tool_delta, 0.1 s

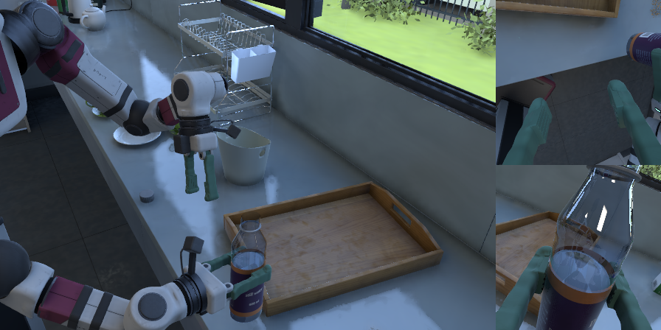R 10 595 566, 76 14 63, 64 -8 -76, 54. L -94 548 732, 7 94 -35, 60 -32 -73, 64. Camera 794, 0 55 83, 100 -1 0

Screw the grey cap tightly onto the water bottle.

R501504499500500495490 L505446506505504478500
